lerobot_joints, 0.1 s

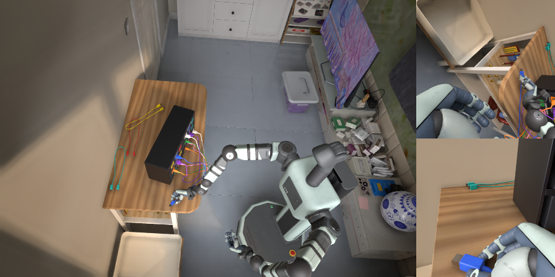R joints 85 24 38 65 12 37 32, 696 -252 10, 65 39 -66, 51 -86 0, 3, tips 14 28 104, 13 52 104, 6 37 55, -8 34 49. L joints 121 25 2 115 -49 -1 59, 467 62 187, 3 -100 8, -50 5 87, 24, tips 12 -21 104, 18 -58 106, 3 -57 105, -10 -58 102. Torso joints 713. Base. Camera 766 369 1658, -21 -51 -83, -95 30 5
{"right_j1.pos": 85.5, "right_j2.pos": 23.6, "right_j3.pos": 38.4, "right_j4.pos": 65.2, "right_j5.pos": 11.7, "right_j6.pos": 37.2, "right_j7.pos": 32.1, "right_grip.pos": 4, "right_thumb_x.pos": 13.8, "right_thumb_y.pos": 28.2, "right_thumb_z.pos": 103.6, "right_index_x.pos": 13.0, "right_index_y.pos": 51.8, "right_index_z.pos": 104.3, "right_middle_x.pos": 5.6, "right_middle_y.pos": 36.5, "right_middle_z.pos": 54.9, "right_ring_x.pos": -8.2, "right_ring_y.pos": 34.1, "right_ring_z.pos": 49.4, "left_j1.pos": 121.0, "left_j2.pos": 24.5, "left_j3.pos": 1.7, "left_j4.pos": 115.4, "left_j5.pos": -49.0, "left_j6.pos": -1.3, "left_j7.pos": 59.1, "left_grip.pos": 29, "left_thumb_x.pos": 12.5, "left_thumb_y.pos": -21.4, "left_thumb_z.pos": 104.1, "left_index_x.pos": 17.6, "left_index_y.pos": -57.9, "left_index_z.pos": 105.6, "left_middle_x.pos": 3.5, "left_middle_y.pos": -57.3, "left_middle_z.pos": 105.1, "left_ring_x.pos": -10.4, "left_ring_y.pos": -57.8, "left_ring_z.pos": 102.2, "t1.pos": 713.1, "forward.pos": 0.0, "left.pos": 0.0, "turn_left.pos": 0.0}

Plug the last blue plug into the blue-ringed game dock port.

{"right_j1.pos": 85.8, "right_j2.pos": 23.8, "right_j3.pos": 38.5, "right_j4.pos": 65.7, "right_j5.pos": 12.1, "right_j6.pos": 37.1, "right_j7.pos": 32.2, "right_grip.pos": 0, "right_thumb_x.pos": 14.3, "right_thumb_y.pos": 38.7, "right_thumb_z.pos": 100.4, "right_index_x.pos": 14.8, "right_index_y.pos": 40.0, "right_index_z.pos": 100.4, "right_middle_x.pos": 5.6, "right_middle_y.pos": 36.5, "right_middle_z.pos": 54.6, "right_ring_x.pos": -8.2, "right_ring_y.pos": 34.1, "right_ring_z.pos": 48.7, "left_j1.pos": 121.0, "left_j2.pos": 24.5, "left_j3.pos": 1.7, "left_j4.pos": 115.4, "left_j5.pos": -49.0, "left_j6.pos": -1.4, "left_j7.pos": 59.1, "left_grip.pos": 29, "left_thumb_x.pos": 12.6, "left_thumb_y.pos": -21.1, "left_thumb_z.pos": 104.1, "left_index_x.pos": 17.6, "left_index_y.pos": -57.8, "left_index_z.pos": 105.6, "left_middle_x.pos": 3.5, "left_middle_y.pos": -57.5, "left_middle_z.pos": 105.1, "left_ring_x.pos": -10.4, "left_ring_y.pos": -57.8, "left_ring_z.pos": 102.2, "t1.pos": 713.0, "forward.pos": 0.0, "left.pos": -0.1, "turn_left.pos": 0.0}
